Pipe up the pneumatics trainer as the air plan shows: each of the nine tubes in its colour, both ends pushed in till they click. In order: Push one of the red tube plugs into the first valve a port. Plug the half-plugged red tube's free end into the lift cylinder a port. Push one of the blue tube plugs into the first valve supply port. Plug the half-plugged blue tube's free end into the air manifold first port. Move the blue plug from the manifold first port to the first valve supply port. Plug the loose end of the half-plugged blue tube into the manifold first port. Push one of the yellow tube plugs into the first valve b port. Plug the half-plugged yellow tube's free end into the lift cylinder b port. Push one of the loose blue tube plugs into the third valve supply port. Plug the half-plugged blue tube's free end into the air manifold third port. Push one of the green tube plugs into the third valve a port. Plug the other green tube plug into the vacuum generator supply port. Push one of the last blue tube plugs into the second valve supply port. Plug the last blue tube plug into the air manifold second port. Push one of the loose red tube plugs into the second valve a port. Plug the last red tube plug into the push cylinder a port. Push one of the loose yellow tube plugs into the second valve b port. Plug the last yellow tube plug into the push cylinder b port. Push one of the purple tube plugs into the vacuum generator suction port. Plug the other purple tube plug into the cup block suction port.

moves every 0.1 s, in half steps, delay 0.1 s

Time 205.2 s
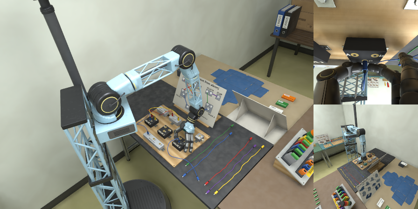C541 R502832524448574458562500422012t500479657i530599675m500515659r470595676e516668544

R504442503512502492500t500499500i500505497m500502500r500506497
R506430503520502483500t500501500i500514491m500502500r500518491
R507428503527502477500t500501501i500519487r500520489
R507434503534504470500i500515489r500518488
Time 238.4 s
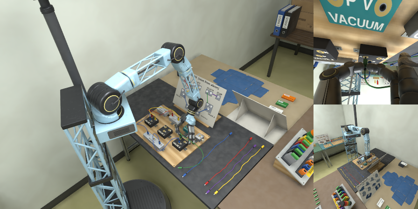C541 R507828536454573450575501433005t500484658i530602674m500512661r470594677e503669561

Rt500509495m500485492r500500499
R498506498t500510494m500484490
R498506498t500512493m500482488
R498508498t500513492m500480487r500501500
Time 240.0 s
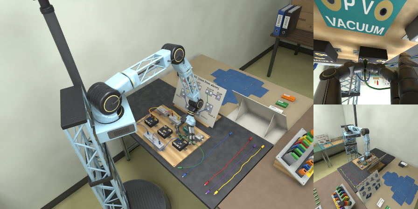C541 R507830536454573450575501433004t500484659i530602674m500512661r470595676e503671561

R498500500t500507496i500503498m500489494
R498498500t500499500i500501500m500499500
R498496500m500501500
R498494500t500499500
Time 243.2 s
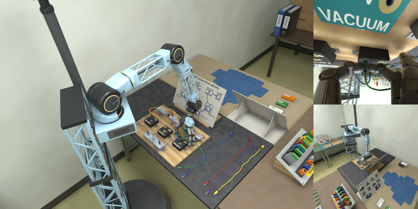C541 R505832534456574449575500434006t500484656i530600674m500513659r470599674e502671562

Ri500495502r500496502
hold
Rt500512494m500481489r500499500
Rt500508496i500508496m500487493r500509496
R500508498t500500499i500517491m500498499r500517491
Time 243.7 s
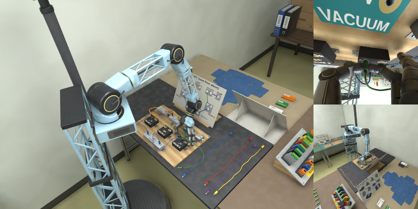C541 R505832534456574449575500434006t500484656i530596676m500513659r470594676e502671562

R500506498t500495501i500522487m500505501r500525484
R500504498t500495502i500516489m500506502r500520486
Rt500496502i500513490m500506502r500514489
R500496500i500508493m500503501
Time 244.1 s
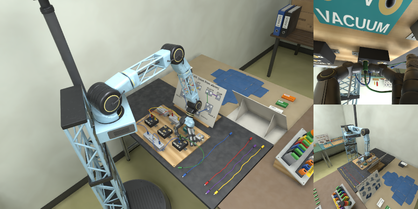C541 R505833534456574449575500434013t500480657i530617664m500517659r470618662e502672562

R500488500m500501500
R502478502502500498500
R502462502507502495500t500501500i500503497m500499500
R504444503512502492500t500501500
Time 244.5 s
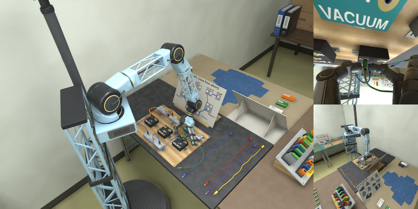C541 R505830534456574450575500434018t500478658i530622660m500520660r470624657e502669562

R506432503521502488500
R505428505530502483500e503376462
R505436505537504479500
R505448505541504475500
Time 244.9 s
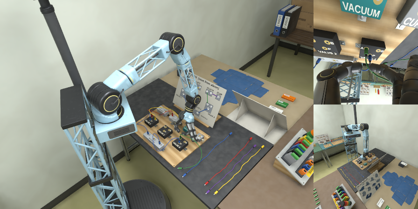C541 R506818535462584462574503433016t500479658i530622660m500519660r470625657e503649557

R504462503543504476500
R504472499539504477500
R502482498534504480500
R500486498532504482500
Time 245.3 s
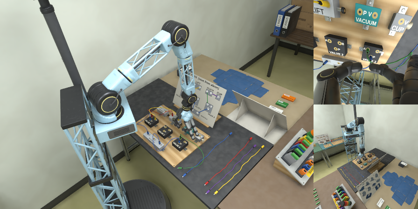C541 R508809536479597491574510434016t500479658i530622660m500519660r470625657e511626533

R501488496533494478500i500504496
R503486493532484470500
R504486491532474461500e543502382
R502488490531466457500i500503497
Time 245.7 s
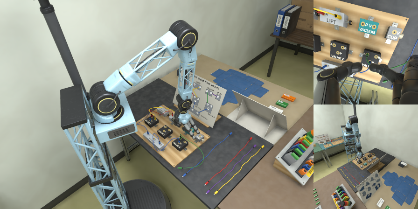C541 R509806536497599512581509442016t500479658i530622660m500519660r470625657e519623511

R503492484528464452500e544538399
R501496482526464452500e543556417
R501500476524466452500e542572429
R500502469524466450500i500503497e543588437
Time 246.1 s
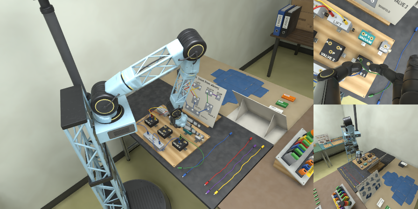C541 R510804533521593529592491462016t500479658i530621660m500519660r470625657e525629498

R499506461522464449500e540604441
R499506455519464447500
R499506445512460449500i500503497
R500506435507456452500
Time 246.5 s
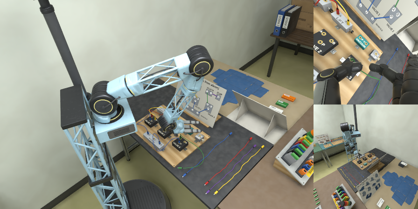C541 R511803525543574551590458486016t500479658i530620662m500519660r470625657e533651485

R502506425500448469500i500503497
R502504415494444491500i500503497
R504508415490444508500i500503497e491456525
R499516422488446522500i500503497e487474575
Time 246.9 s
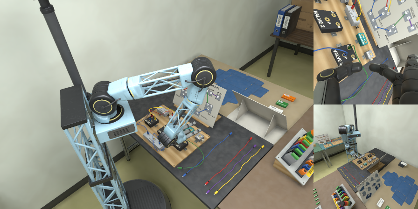C541 R512803512537567564581443514016t500479658i530618663m500519660r470625657e534653480

R498526435488448528500e490500592
R500532437490448531500i500505496e496518573
R498542435492446531500e502542551
R498554435492442529500i500506495e505566538
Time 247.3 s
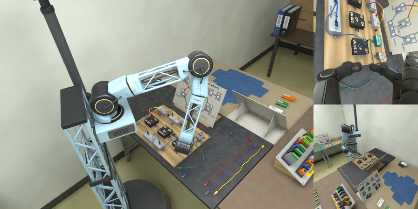C541 R510807498501574567577457547016t500479658i530616664m500519660r470625657e532651494

R496566436493438527500i500505496e506590544
R495572440493436525500i500505496e500606551
R494578446494438521500e498614555
R491586451492440519500
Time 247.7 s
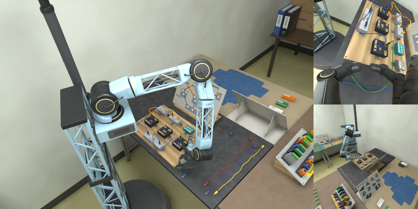C541 R508821484456572554554473580016t500479658i530623658m500519660r470625657e533673504

R491580462493448515500i500502498
R487578475494462511500
R491560486495476505500
R493542495496486501500
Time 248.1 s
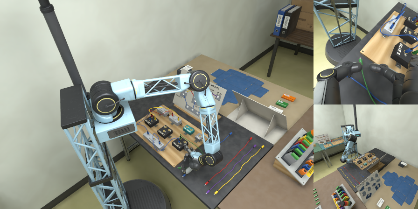C541 R506834478436568536530480593016t500479658i530623659m500519660r470625657e531689510

R494524499
R498512500498498500500
hold
hold
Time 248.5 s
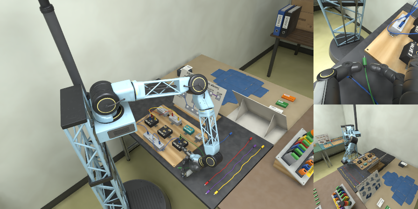C541 R505840477433568530524482595016t500479658i530623659m500519660r470625657e530695512

hold
hold
R496502501
R494504501
R491506502
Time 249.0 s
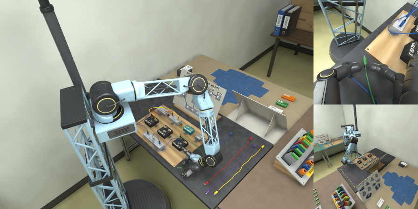C541 R505840477433568530524482595016t500479658i530623659m500519660r470625657e530695512

R493506503
R493506503
R493506503
R493508503500500498500
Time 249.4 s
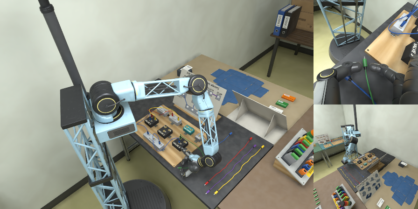C541 R503842478433568530524482595016t500479658i530623659m500519660r470625657e529696513

R496508501
R496508501
R498510502
R500498500t500499500
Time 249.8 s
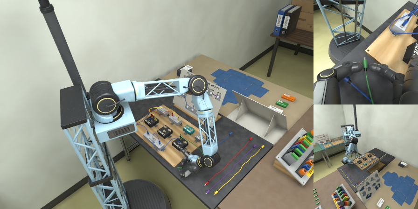C541 R502843478434569530524482595015t500480658i530623659m500519660r470625657e529697513

hold
hold
hold
hold
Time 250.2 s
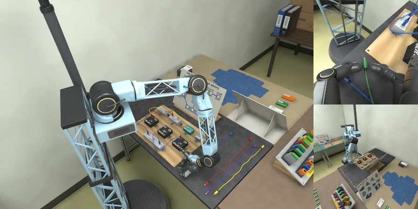C541 R502843478434569530524482595016t500479658i530623659m500519660r470625657e529697513

R500500500
Rt500503500i500502498m500497500
Rt500505500m500495500
Rm500495500
Rt500504500m500495500
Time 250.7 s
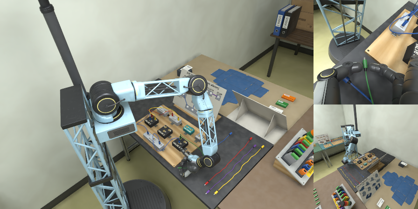C541 R502843478434569530524482595012t500481658i530622659m500516660r470625657e529697513

Rt500503500m500495500
Rt500503500m500495500
Rt500501500m500498500
Rt500503498i500501499m500493496r500497502
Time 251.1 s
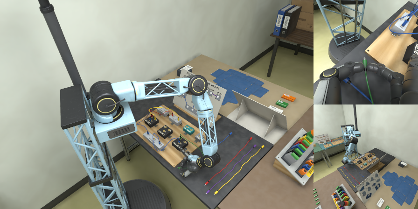C541 R502843478434569530524482595004t500484658i530622659m500512661r470625657e529696513

Rt500508495i500498502m500486491r500493506
Rt500512492i500494505m500480486r500493506
R500500500i500492506r500492506
R498498502t500510494i500492506m500485491r500492506
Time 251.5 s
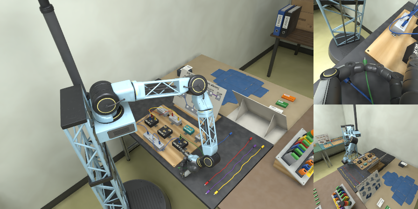C541 R502843478434569530524482595000t500487656i530619662m500505657r470620661e529696513

R498492500t500510495i500494504m500485492r500492506
R500492500i500498501r500492505
Rm500484491r500492505
Rt500511494i500503498r500492505
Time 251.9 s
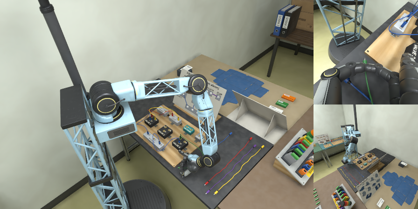C541 R502841478434569530524481595000t500488656i530605672m500505657r470611667e529695513

R500500500500500500500r500492505
Rt500509495i500503498m500487492r500494503
Rt500506496i500505497m500490494r500496502
R498498500t500498499i500505496m500501499r500505497
